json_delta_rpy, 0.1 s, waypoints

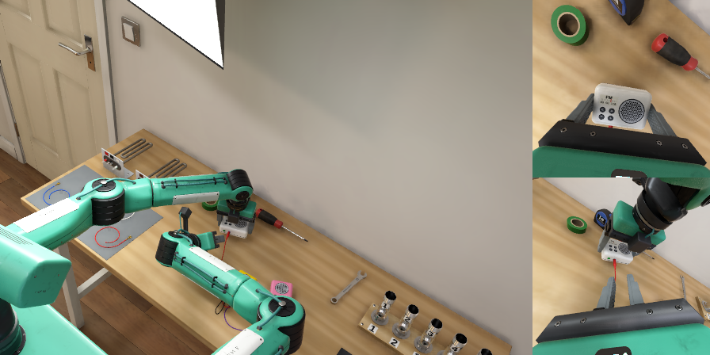R 696 65 113, 85 -5 -52, 32 -75 59, 22. L 818 84 60, 15 6 -99, 39 -92 0, 89. Camera -81 -498 1213, 66 37 -66, 57 -81 13

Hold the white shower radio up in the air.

{"right": {"position": {"x": -26.3, "y": -11.0, "z": 0.0}, "rotation": {"roll": 0.5, "pitch": -0.2, "yaw": -0.4}}, "left": {"position": {"x": 0.0, "y": 0.4, "z": -42.0}, "rotation": {"roll": -0.3, "pitch": 0.0, "yaw": -0.2}, "grip": 0.72}}
